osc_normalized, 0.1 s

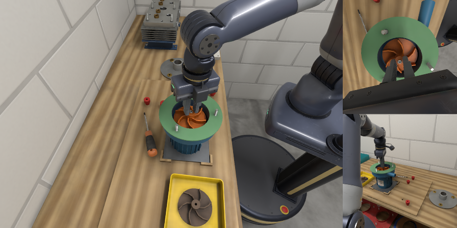R 393 382 197, 1 1 -100, -63 -78 -1, 18. Base. Camera 262 693 596, 33 -52 -78, -85 -53 0

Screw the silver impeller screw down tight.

[-0.002, 0.000, -0.002, -0.009, -0.003, 0.353, 0.68, 0.000, 0.000, 0.000]
